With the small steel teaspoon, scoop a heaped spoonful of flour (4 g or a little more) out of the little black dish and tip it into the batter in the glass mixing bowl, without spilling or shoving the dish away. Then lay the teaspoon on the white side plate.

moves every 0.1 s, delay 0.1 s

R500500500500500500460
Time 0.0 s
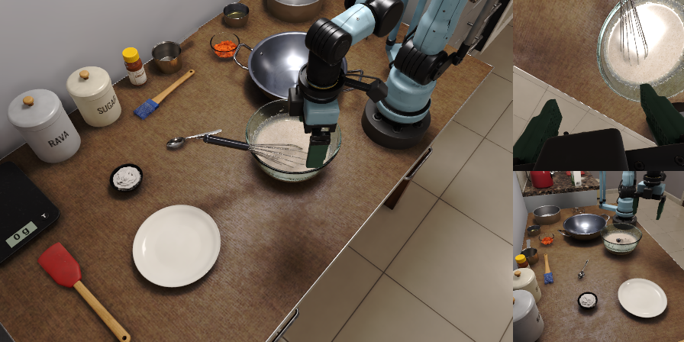C557 R527651363500600500495500600094

R497499504500500500460
R493498511500500500460
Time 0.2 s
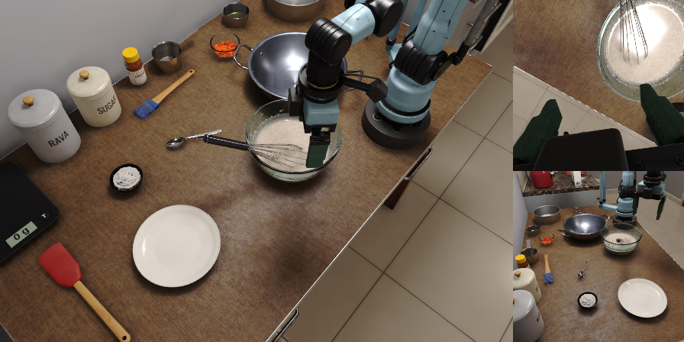C557 R527651364500600500495500600094

R486497522
R480496532500500500460
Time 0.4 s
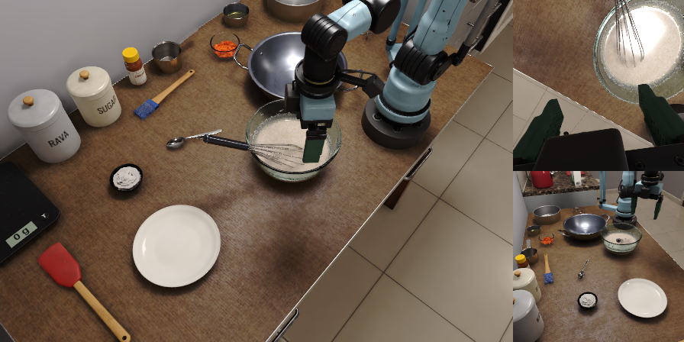C557 R525650366500600500495500600083

R473496542500500500460
R468497550500500500461
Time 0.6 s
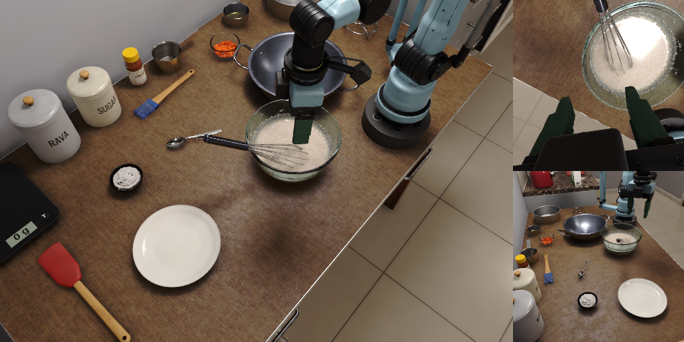C557 R520650374500600500495500600055

R467500555
R467503557
